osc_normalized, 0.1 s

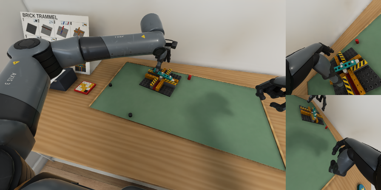R 501 -334 123, 1 1 -100, 90 43 1, 8, tips 17 29 108, 25 63 109, 6 44 75, -13 40 66. L 674 55 103, -4 -1 -100, -96 27 3, 96, tips 16 13 122, 29 -106 123, 6 -106 124, -13 -40 66. Base. Camera 127 19 459, 66 16 -73, 24 -97 0

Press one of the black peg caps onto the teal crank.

[0.000, 0.000, 0.000, 0.000, 0.000, 0.000, 0.83, 0.000, 0.000, 0.000, 0.000, 0.000, 0.000, 0.000, 0.000, 0.000, 0.000, 0.000, 0.000, -0.013, 0.028, -0.007, 0.000, 0.000, 0.000, -1.00, 0.000, -0.034, 0.007, -0.008, 0.035, 0.007, 0.000, 0.065, 0.000, 0.000, 0.000, 0.000, 0.000, 0.000, 0.000]
